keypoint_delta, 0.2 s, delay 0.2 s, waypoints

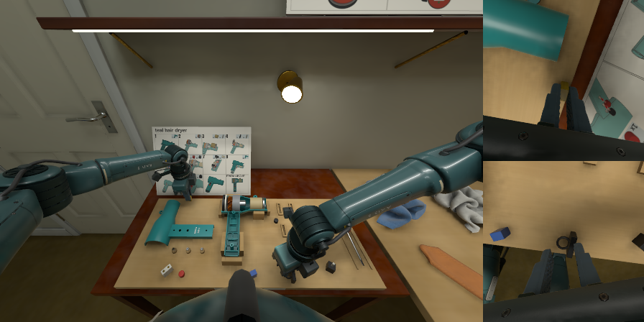R 133 494 165, 0 100 0, 93 0 36, 30. L -220 525 437, 0 100 0, -4 0 100, 10. Base. Head 0 38. Camera 1290, 0 61 79, 100 0 0

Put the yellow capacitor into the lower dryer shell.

R500499500500500500500500500 L499485500502500490502500510 B500500500
